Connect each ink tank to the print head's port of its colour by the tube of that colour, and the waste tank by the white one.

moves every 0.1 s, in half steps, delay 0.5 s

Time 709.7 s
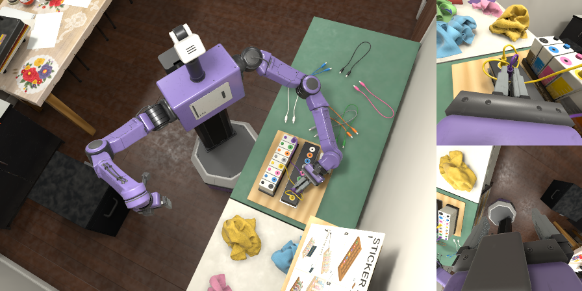C567 R386820318500600500402500483094e330799370 L522898349425540447443502582011e543855457

hold
L503496500500500500510
hold
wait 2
L501498501
L512490510
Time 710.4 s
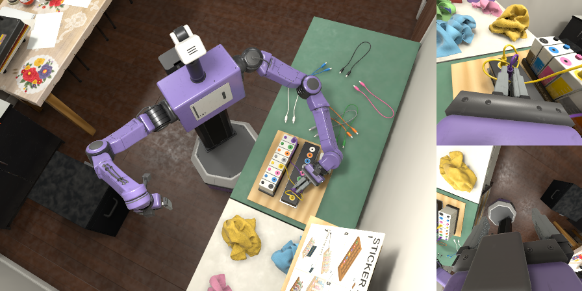C567 R386820317500600500402500483094e330799370 L522898349425540447443501582011e544855457

L526480519
L540470529
L545466532
L540470529
L530476521
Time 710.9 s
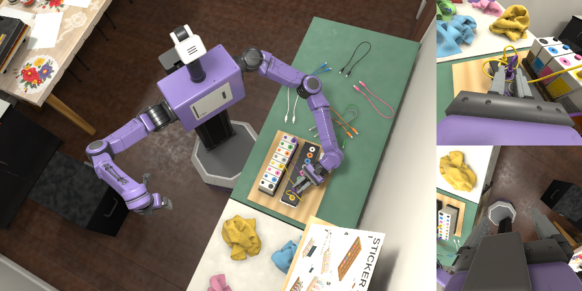C567 R386820317500600500402500483094e330799369 L523897350425540447443501582021e544854457

hold
hold
hold
hold
L501500501
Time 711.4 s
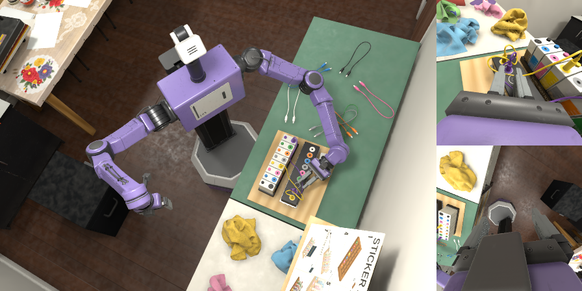C567 R386820317500600500402500483094e330799370 L529892354425540447443501582021e546851462

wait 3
L500472500505500493500
L499444501509500483500
L499408501520500468500
L501388504530500453500
L503374506538500444500
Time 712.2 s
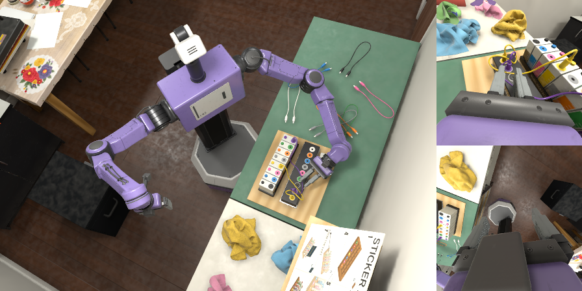C567 R386820317500600500402500483094e330799370 L530891355425540447443501582021e547851462

L505368506542498437500e505382473
L505366506544498435500
L501370504544498435500
L491406502545498434500
L480454499545498434500
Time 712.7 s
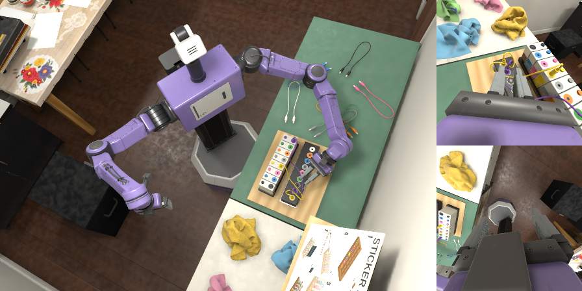C567 R386820317500600500402500483094e330799370 L530874356437563456444502583021e550838463

L480526499547496435500
L486582499547496435500
L497624503547496435500
L503638506545498437500
L507636507542498442500
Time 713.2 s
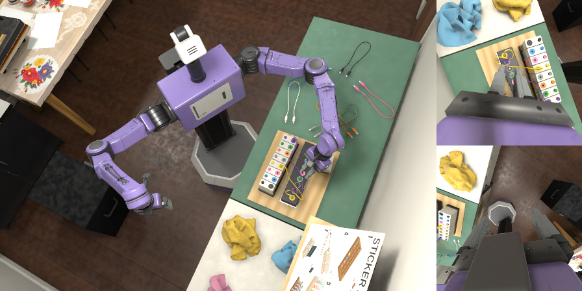C567 R386820317500600500402500483094e330799370 L530856356466591475444502583021e547817453

L504622507536500451500
L503600506524500464500
L500578503
L500572503506500489500
L501572501
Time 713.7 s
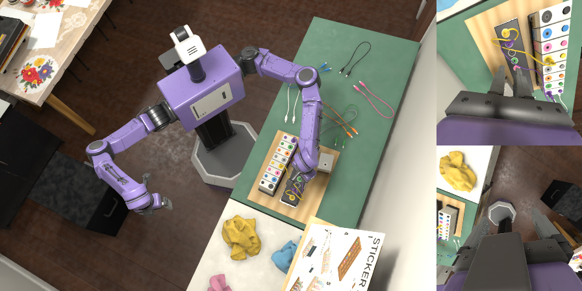C567 R386820317500600500402500483094e330799370 L528875357505600504443500582021e536813438

L500568500
L500560500
L499546499
L499532501499500501478
L499520501
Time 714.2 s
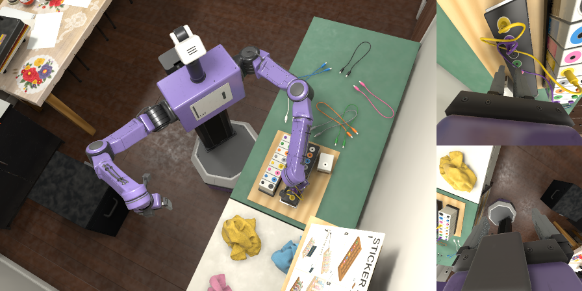C567 R386820317500600500402500483094e330799370 L529891357521597515442500582021e530818430

hold
L500504500500500500500
hold
hold
hold
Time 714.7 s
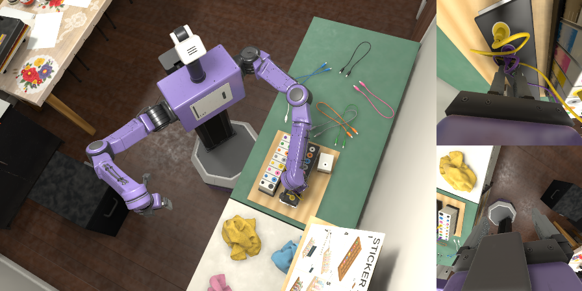C567 R386820317500600500402500483094e330799370 L529900357521597515442500582000e530823429

L493478507
L485460516
L468458533
L456476546
L460508542
L472530529500500500510
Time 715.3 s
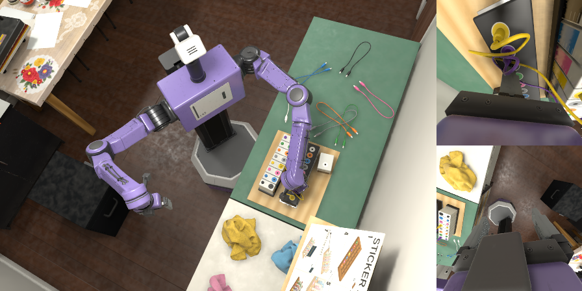C567 R386820317500600500402500483094e330799370 L529900357521597515442500582000e530823429

L487532512
L494524505
hold
hold
hold
